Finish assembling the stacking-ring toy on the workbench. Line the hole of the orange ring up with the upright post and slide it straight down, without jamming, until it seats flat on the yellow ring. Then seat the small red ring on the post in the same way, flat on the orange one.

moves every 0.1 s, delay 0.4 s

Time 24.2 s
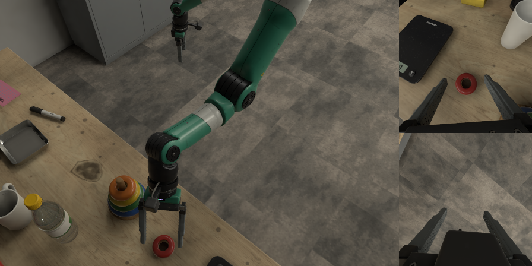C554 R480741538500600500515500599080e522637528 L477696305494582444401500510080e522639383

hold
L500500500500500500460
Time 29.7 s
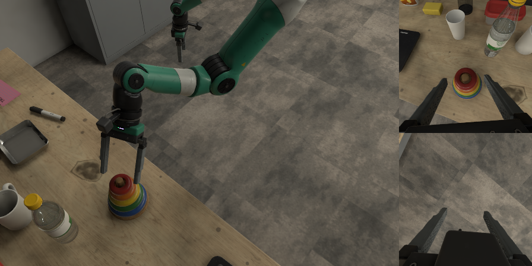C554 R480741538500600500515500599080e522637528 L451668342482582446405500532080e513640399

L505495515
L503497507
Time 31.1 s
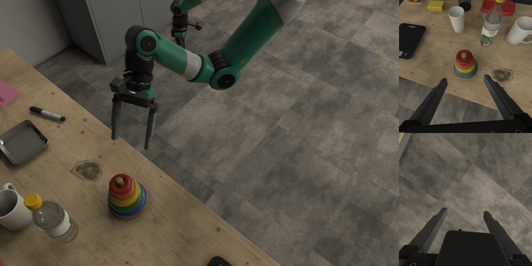C554 R480741538500600500515500599080e522637528 L456661358482583447405500532080e515643406

hold
hold
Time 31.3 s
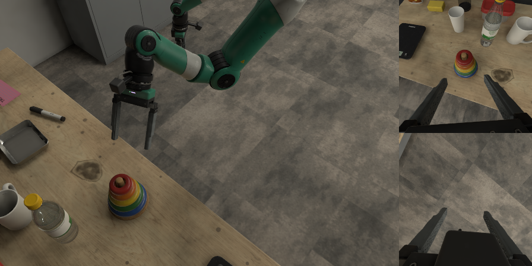C554 R480741538500600500515500599080e522637528 L456661358482583447405500532080e515643406

hold
hold
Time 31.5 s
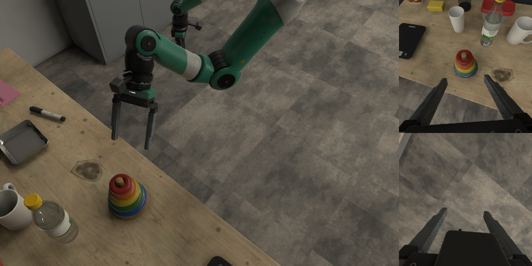C554 R480741538500600500515500599080e522637528 L456661358482583447405500532080e515643406

done
